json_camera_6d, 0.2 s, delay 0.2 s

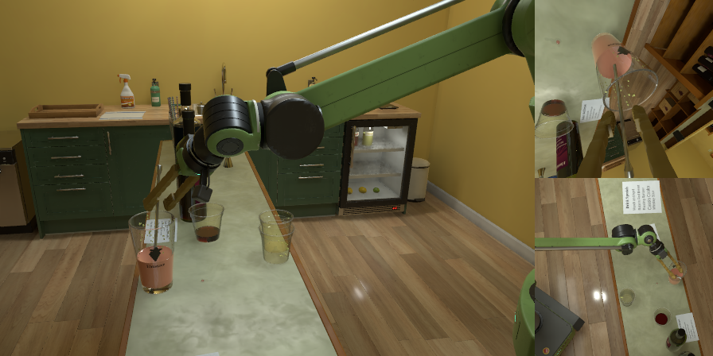R -212 48 863, -58 52 63, -75 -4 -66, 26. Camera 515, 1 -94 -34
{"arm": {"position": [-0.212, 0.048, 0.863], "rotation": [0.318, 0.856, -0.408, -0.751, -0.035, -0.659], "gripper": 0.026}}

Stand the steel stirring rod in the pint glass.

{"arm": {"position": [-0.211, 0.046, 0.861], "rotation": [0.319, 0.855, -0.409, -0.752, -0.034, -0.659], "gripper": 0.060}}
